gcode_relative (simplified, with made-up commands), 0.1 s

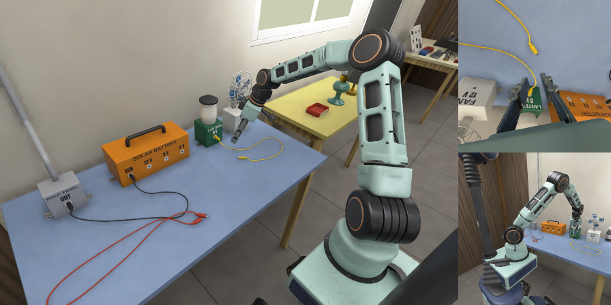R 616 -117 103, 29 19 -94, -57 82 -1, 32. Base. Camera -9 479 680, 59 -53 -61, -64 -77 6

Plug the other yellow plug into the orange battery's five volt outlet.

G91 G1 X-5.9 Y-3.1 Z-1.0 A0.0 B0.1 C3.6 S31.7
